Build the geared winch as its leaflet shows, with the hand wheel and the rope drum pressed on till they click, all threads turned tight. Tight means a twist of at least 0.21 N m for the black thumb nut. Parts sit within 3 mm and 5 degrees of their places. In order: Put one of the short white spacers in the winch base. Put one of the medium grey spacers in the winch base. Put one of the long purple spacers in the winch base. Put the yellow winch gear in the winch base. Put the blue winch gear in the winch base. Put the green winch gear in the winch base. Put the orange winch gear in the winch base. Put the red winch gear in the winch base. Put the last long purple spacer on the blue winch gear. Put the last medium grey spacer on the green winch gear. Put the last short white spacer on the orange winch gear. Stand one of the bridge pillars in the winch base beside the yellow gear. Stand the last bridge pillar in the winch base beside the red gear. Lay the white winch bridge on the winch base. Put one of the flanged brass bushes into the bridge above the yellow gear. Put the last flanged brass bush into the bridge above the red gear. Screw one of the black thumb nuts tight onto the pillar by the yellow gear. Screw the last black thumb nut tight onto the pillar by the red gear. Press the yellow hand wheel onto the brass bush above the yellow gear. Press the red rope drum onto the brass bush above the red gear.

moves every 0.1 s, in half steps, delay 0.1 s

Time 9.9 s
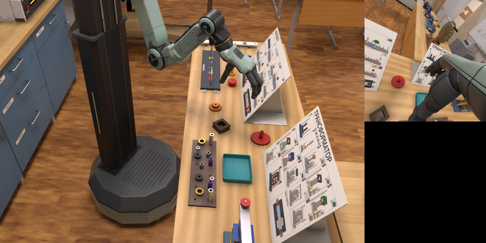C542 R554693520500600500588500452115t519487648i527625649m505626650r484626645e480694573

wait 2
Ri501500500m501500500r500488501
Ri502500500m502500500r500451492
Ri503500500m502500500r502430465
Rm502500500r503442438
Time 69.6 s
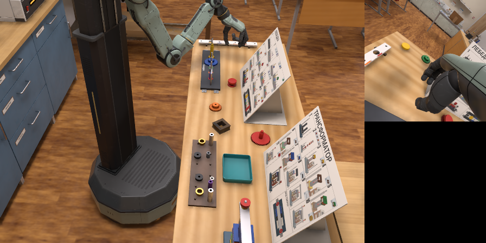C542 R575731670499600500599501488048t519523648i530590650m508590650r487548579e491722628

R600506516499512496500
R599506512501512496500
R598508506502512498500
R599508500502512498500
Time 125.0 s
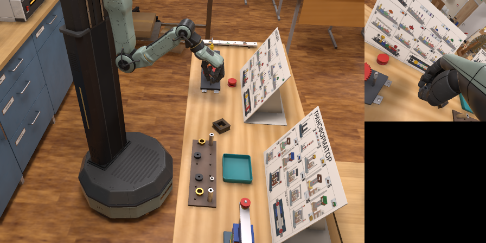C542 R535727588500600498598500480005t520543648i531565649m508568649r486551568e438721608

R507494606504478499500
R509494606502478500500t499511496
R509494606502478502500
R510494608502476502500
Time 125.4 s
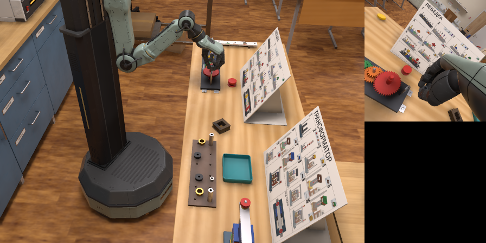C542 R537726611500600499600500497005t520543648i531565649m508568650r486551568e439721609

R510496608502476500500
R509500606502478500500
R507508606504478499500
R507520602504478499500
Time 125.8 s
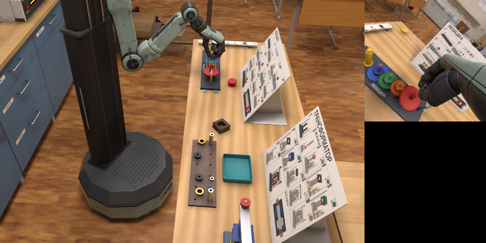C542 R539726635500600498599500514005t520543648i531565649m508568650r486551568e444721611

R507530592502478500500i499496499
R507542566502484500500
R504546538502490500500
R501530516
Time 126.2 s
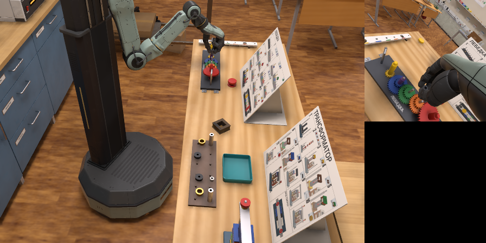C542 R540733652500600499596501527005t520543648i531565650m508568650r486551568e444721612

R499512504502498500500
hold
R500500500502500500500
hold
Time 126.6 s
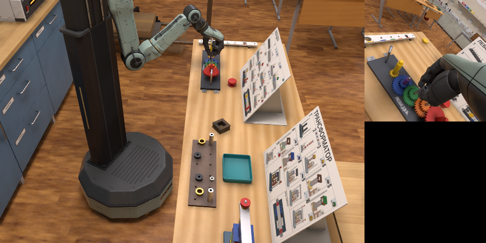C542 R540736653500600499596500529005t520543648i531565650m508568650r486551568e443721612

hold
R498502502499500496500
R499506504497500494500
R499510504
